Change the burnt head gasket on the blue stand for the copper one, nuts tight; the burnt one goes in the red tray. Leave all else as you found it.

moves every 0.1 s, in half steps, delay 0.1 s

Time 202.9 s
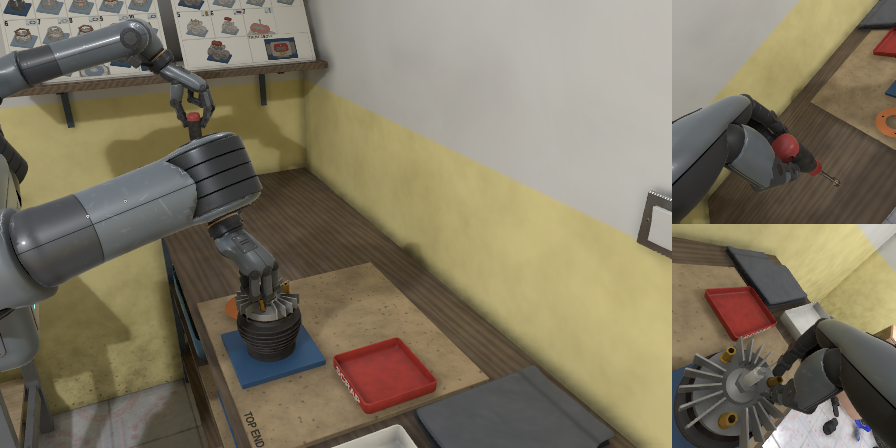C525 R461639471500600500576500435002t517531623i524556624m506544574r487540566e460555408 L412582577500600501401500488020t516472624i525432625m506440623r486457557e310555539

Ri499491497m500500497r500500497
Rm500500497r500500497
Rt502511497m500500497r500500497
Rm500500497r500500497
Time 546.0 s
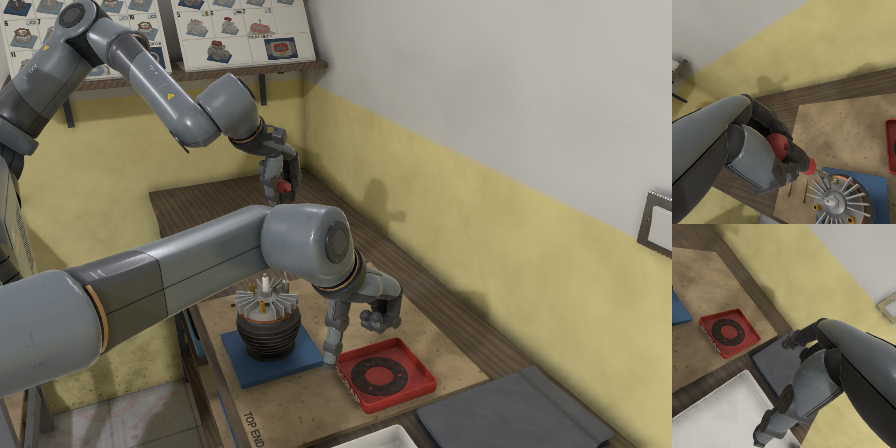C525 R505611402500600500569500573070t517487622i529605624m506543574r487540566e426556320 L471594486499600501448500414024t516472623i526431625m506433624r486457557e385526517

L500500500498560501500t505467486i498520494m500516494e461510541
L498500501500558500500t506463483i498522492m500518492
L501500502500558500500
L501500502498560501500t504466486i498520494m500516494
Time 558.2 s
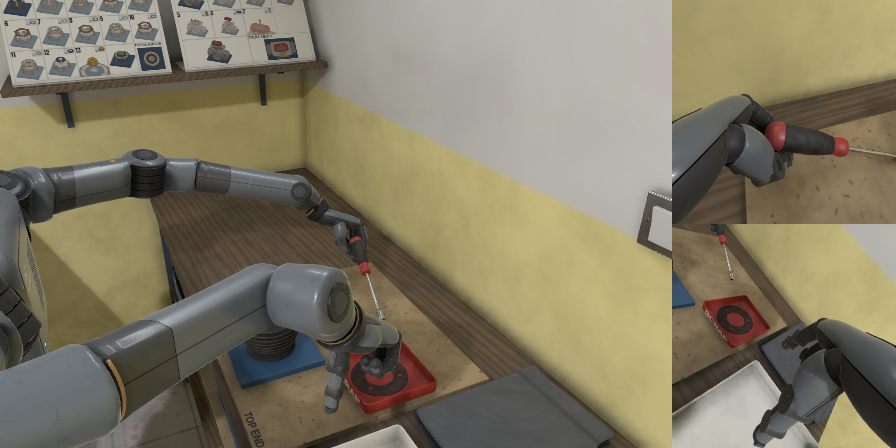C525 R505630402500600500569500573070t517487622i529605624m506543574r487540566e426573320 L508663552524585453410500456000t519454618i524445622m506453621r486457556e392601536

R500528500e500530500 L500528500t500494499i499508498m500503500e500530500
R500518500e498530501 L500518500e499524503
Re498520501 Lm500504499e499512503
Lt501491497i499509497m500505498
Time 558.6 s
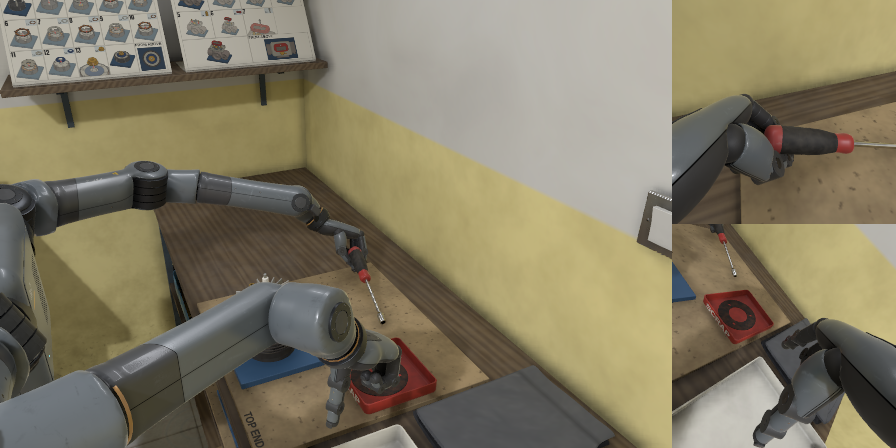C525 R505636402500600500569500573070t517487622i529605624m506543574r487540566e426579320 L508669552524585453410500456000t518455620i524445624m506454622r486457556e392608536

hold
hold
Lt501490496i499510496m500505497
R500502500 L500502500
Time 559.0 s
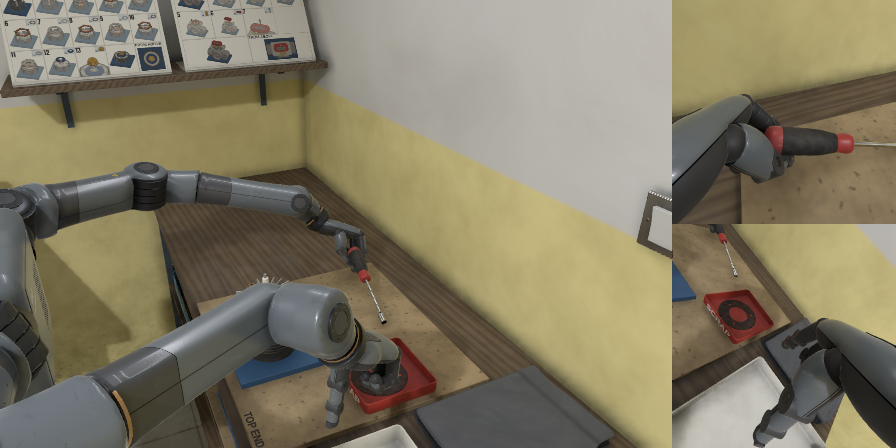C525 R505636402500600500569500573070t517487622i529605624m506543574r487540566e426580320 L508669552524585453410500456000t518456621i524446624m506455623r486457556e392608536

L500506500
L499510498
L497512499
L498512501
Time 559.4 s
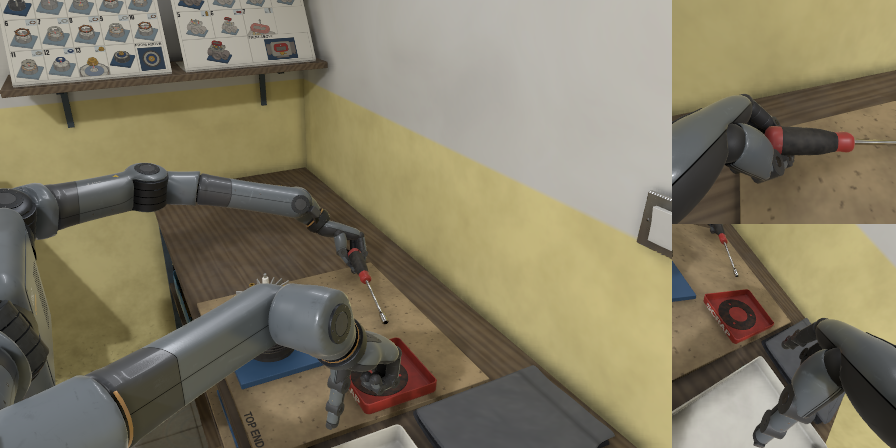C525 R505636402500600500569500573070t517487622i529605624m506543574r487540566e426580320 L508670552524585453410500456000t518456621i524446624m506455622r486457556e392608536

L498512501
L498510501
L498510501
L500510500500498500500
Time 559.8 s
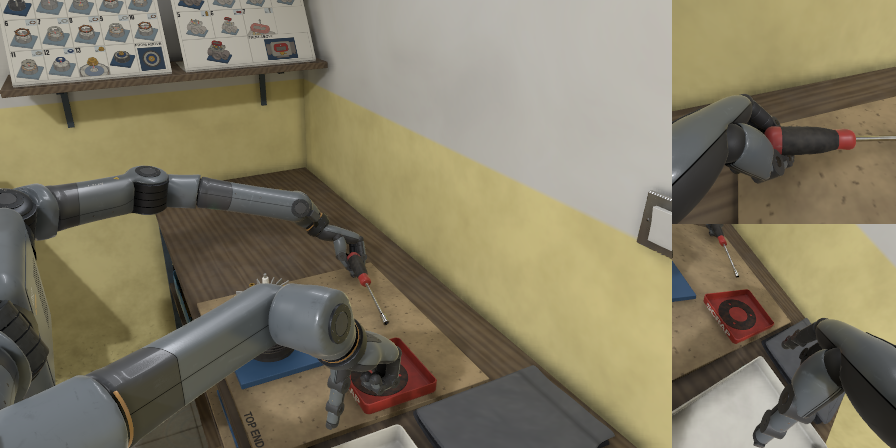C525 R505636402500600500569500573070t517487622i529605624m506543574r487540566e426580320 L507672552524585453410500456000t518456621i524446624m506455622r486457556e392610536

L500512500
L500500500
Lt501486494i499512496m500506497r500501500
L500500500
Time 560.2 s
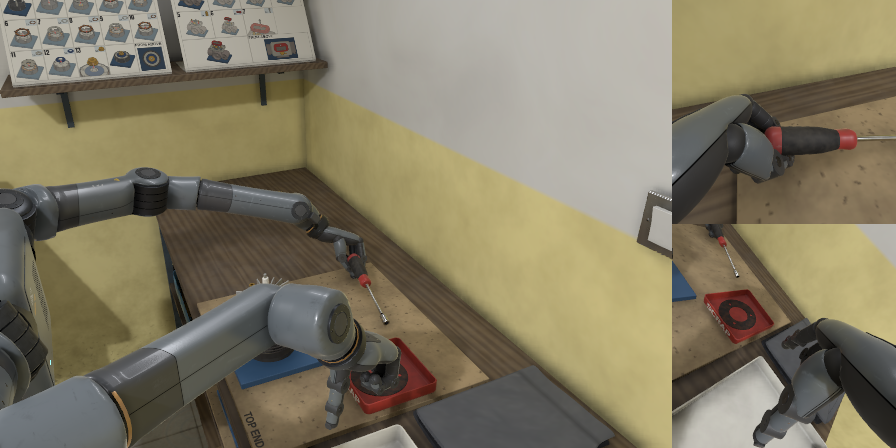C525 R505636402500600500569500573070t517487622i529605624m506543574r487540566e426580320 L507673552524585453411500455000t518456621i524446624m506456622r486457556e392611536

Li499512495
Li499512495
Lt502485494
Lt501487495i499511496
Lt501494497i500505498m500503498
Lt500501500i500501500m500499500
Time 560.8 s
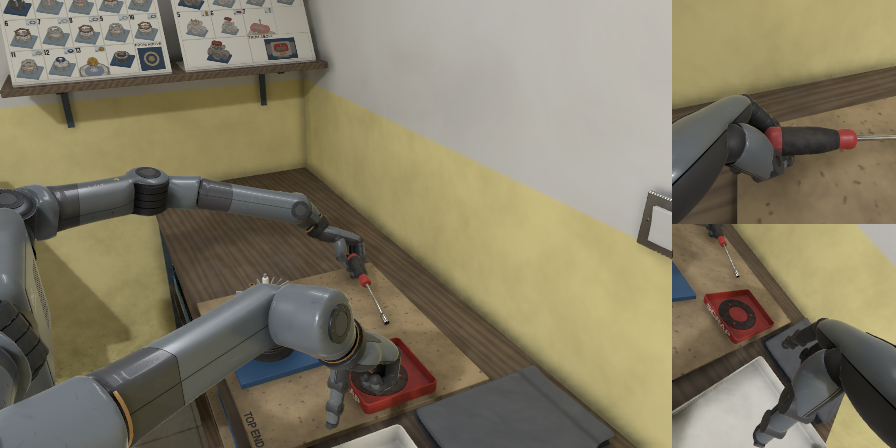C525 R505636402500600500569500573070t517487622i529605624m506543574r487540566e426580320 L507673552524585453411500455000t518455621i524446625m506456622r486457556e392610536

Lt500501500i500499500
Lt500502500i500499500m500498500
Lt499502500i500498499m500497500
Lt499504500i500497499m500495500
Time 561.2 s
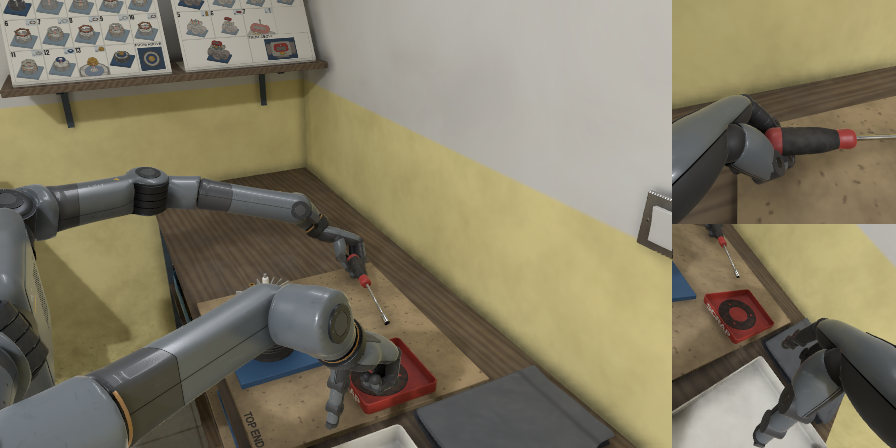C525 R505636402500600500569500573070t517487622i529605624m506543574r487540566e426580320 L507673552524585453411500455000t519457621i524444625m506455622r486457556e392610536

Lt498515502i501491500m500483502r500502505
Lt498521503i501487500m500477503r500501505
Lt499524502i502484500m500473502r500501505
Lt500523501i502483500m500476501r500501506
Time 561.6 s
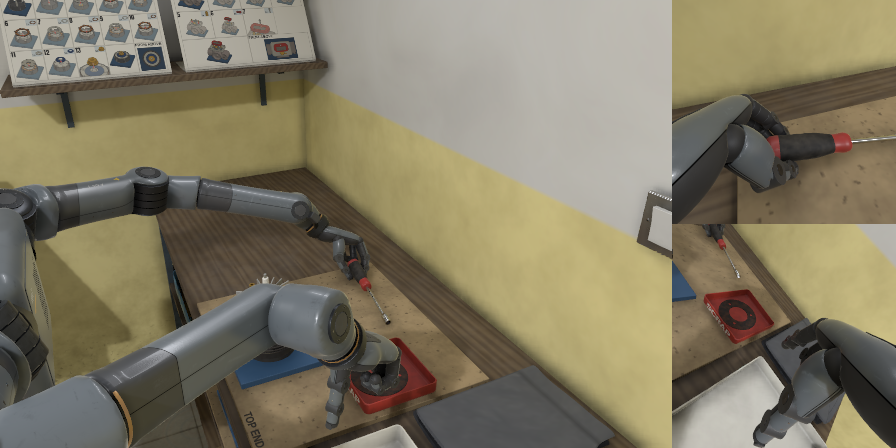C525 R505636402500600500569500573070t517487622i529605624m506543574r487540566e426580320 L507673552524585453411500455021t517473623i525433625m506438623r487459560e392610536

Lt500515500m500475500
Lt500506500m500481500r500500504
Lt500499500m500486500
L500502500t500497500r500500501
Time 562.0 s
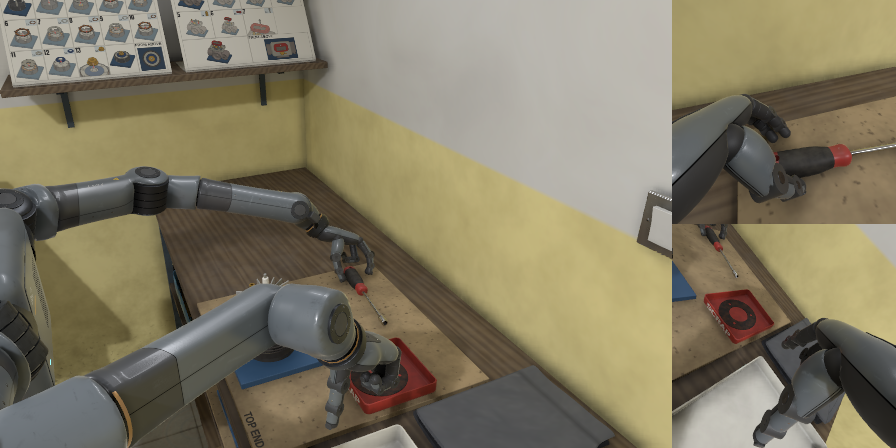C525 R505636402500600500569500573070t517487622i529605624m506543574r487540566e426580320 L507673552524585453411501455058t517490624i527419625m506412623r487460566e392610536

L500488500m500497501
L500468500t500502500i500497500m500497501
L497450499t500509500i501491500
L490444494t500514500i501486500m500496501
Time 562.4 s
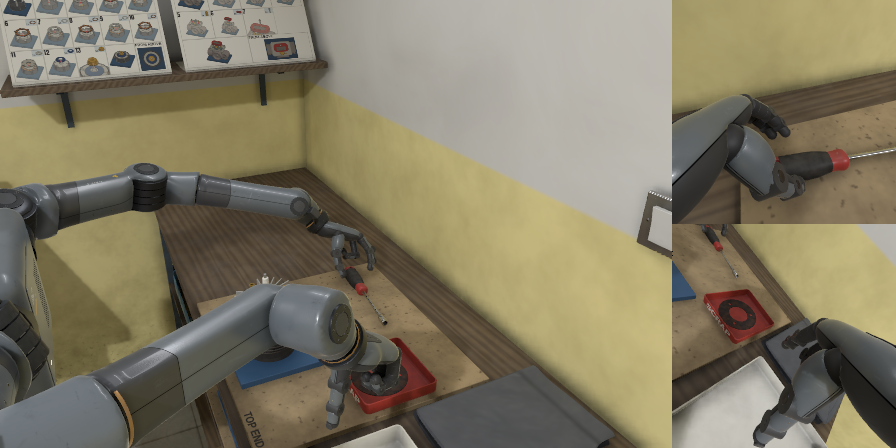C525 R505636402500600500569500573070t517487622i529605624m506543574r487540566e426580320 L507669553524585453411500455061t517489624i527417625m506407624r487460567e391608537

L477438490t500517500i502484500m500491501
L461434482t500517498i501487499m500487500
L449430477e438434533
L444430475i501494499e434434526
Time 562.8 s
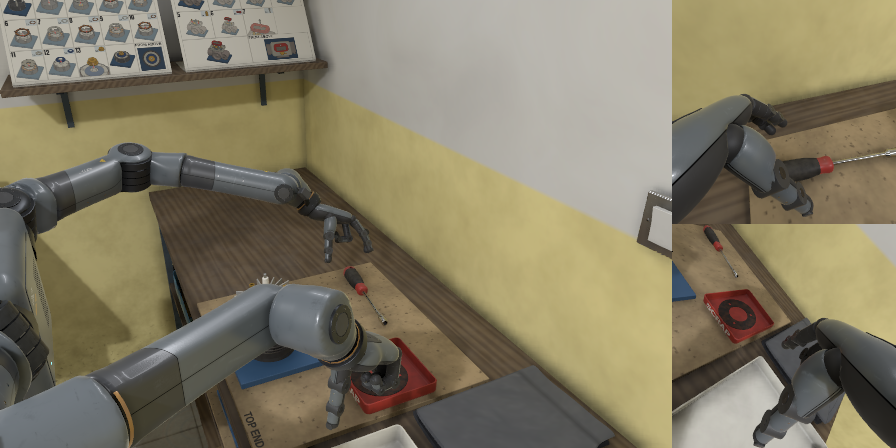C525 R505636402500600500569500573070t517487622i529605624m506543574r487540566e426580320 L501655550524585454411501455096t517510623i529398624m506396625r487460567e383599543

L441428474e432442520
L443426473e433450515
L443426473e435456509
L443426473e436464507
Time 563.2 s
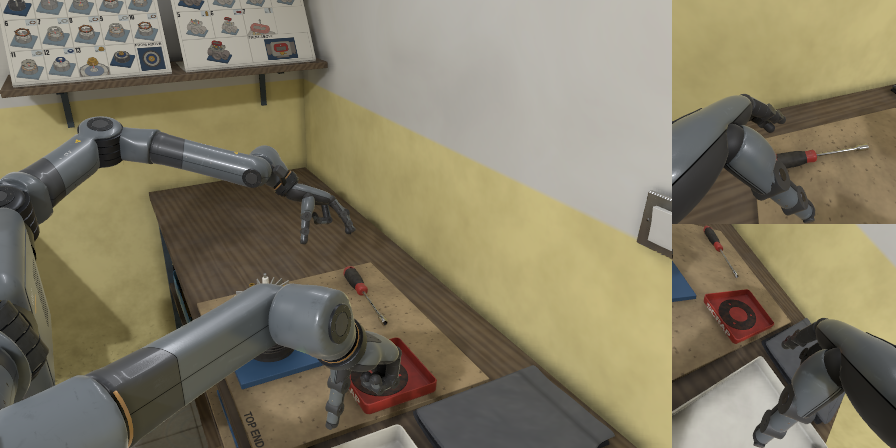C525 R505636402500600500569500573070t517487622i529605624m506543574r487540566e426580320 L489640544525585454411501454096t517513622i529394623m506393624r487460567e368586547

L443428473e437470504
L443426473e439470500
L458448481
L485476492
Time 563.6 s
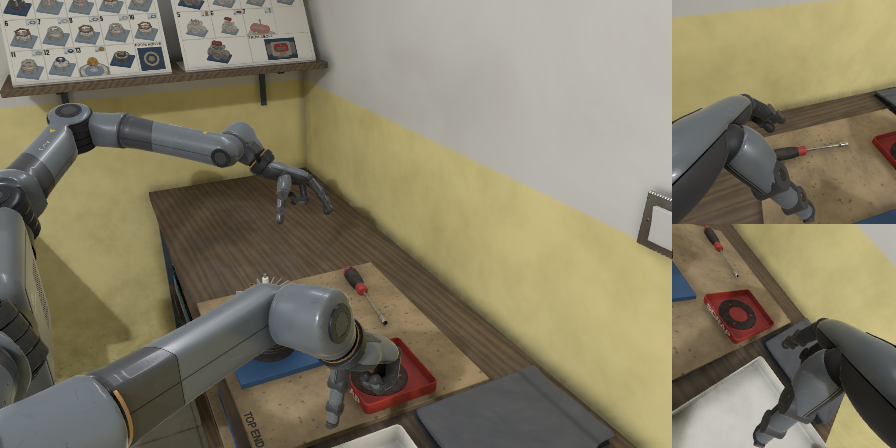C525 R505636402500600500569500573070t517487622i529605624m506543574r487540566e426580320 L476624539525585454411501454096t517513622i529394623m506393624r487460567e353578548

L500496500
hold
hold
hold
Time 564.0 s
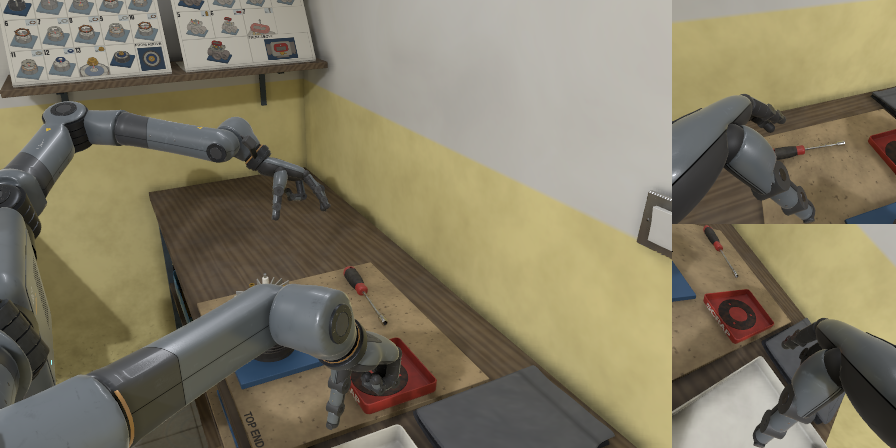C525 R505636402500600500569500573070t517487622i529605624m506543574r487540566e426580320 L476623538524585453411500455096t517513622i529394623m506393624r487460567e351577548

hold
hold
hold
hold
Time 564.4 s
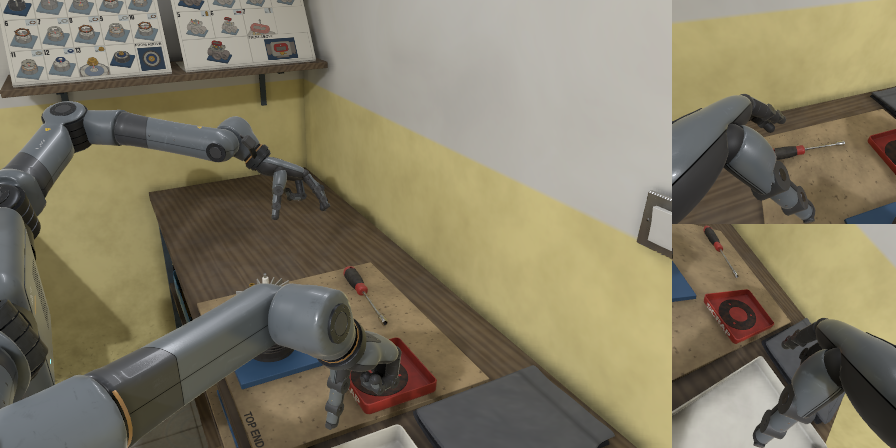C525 R505636402500600500569500573070t517487622i529605624m506543574r487540566e426580320 L476623538524585453411500455096t517513622i529394623m506393624r487460567e351577548

hold
hold
hold
hold
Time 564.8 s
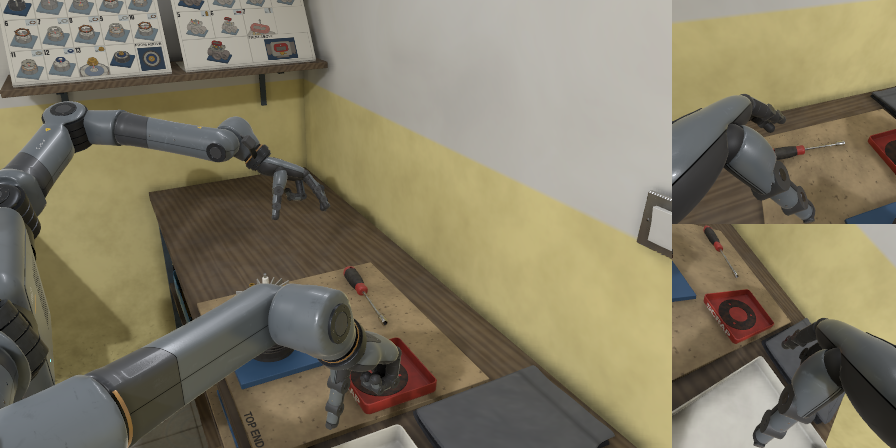C525 R505636402500600500569500573070t517487622i529605624m506543574r487540566e426580320 L476623538524585453411500455096t517513622i529394623m506393624r487460567e351577548

hold
hold
hold
hold
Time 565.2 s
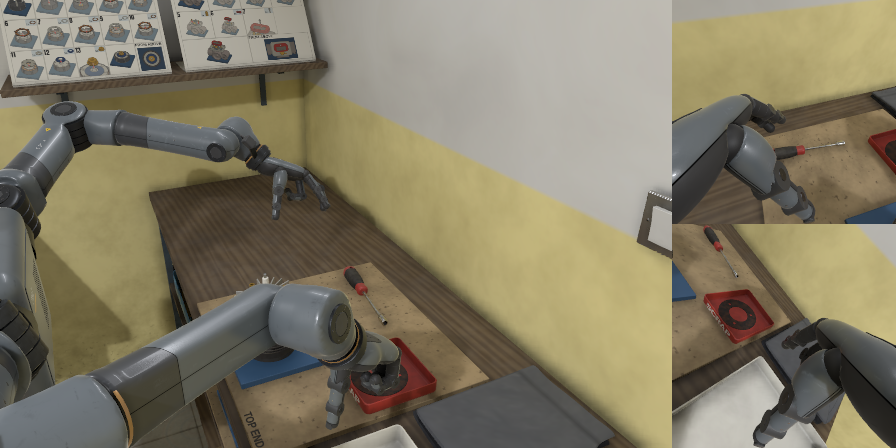C525 R505636402500600500569500573070t517487622i529605624m506543574r487540566e426580320 L476623538524585453411500455096t517513622i529394623m506393624r487460567e351577548

done
